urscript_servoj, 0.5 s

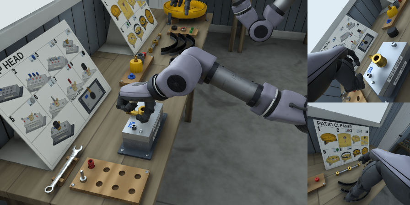R joints 25 -7 123 153 106 -139, 554 -177 1076, 28 18 -94, 62 -78 3, 96, tips 15 -12 123, 26 105 124, 5 106 125, -16 106 122, -40 102 103. L joints 10 43 102 49 -59 -20, 561 463 974, 25 11 -96, -89 42 -19, 13, tips 16 -27 108, 23 -66 110, 5 -44 74, -11 -40 66, -27 -38 59. Torso joints 569. Base. Camera 339 1052 1474, 21 -78 -59, -97 -26 0
servoj([0.4391, -0.1274, 2.1443, 2.6656, 1.8535, -2.4334]) # right
rq_move(0) # right
set_thumb([0.015, -0.012, 0.123]) # right
set_index([0.026, 0.105, 0.124]) # right
set_middle([0.005, 0.106, 0.125]) # right
set_ring([-0.016, 0.106, 0.122]) # right
set_little([-0.040, 0.102, 0.103]) # right
servoj([0.1770, 0.7589, 1.7732, 0.8559, -1.0365, -0.3499]) # left
rq_move(221) # left
set_thumb([0.016, -0.027, 0.108]) # left
set_index([0.023, -0.066, 0.110]) # left
set_middle([0.005, -0.044, 0.074]) # left
set_ring([-0.011, -0.040, 0.066]) # left
set_little([-0.027, -0.038, 0.059]) # left
set_torso([0.569])
set_base([0.000, 0.000, 0.0000])

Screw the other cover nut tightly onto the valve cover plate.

servoj([0.4399, -0.1262, 2.1436, 2.6674, 1.8542, -2.4325]) # right
servoj([0.3316, 0.5189, 1.7385, 0.3077, -1.4309, 0.2850]) # left
set_thumb([0.015, -0.026, 0.108]) # left
set_index([0.023, -0.066, 0.109]) # left
set_ring([-0.012, -0.040, 0.065]) # left
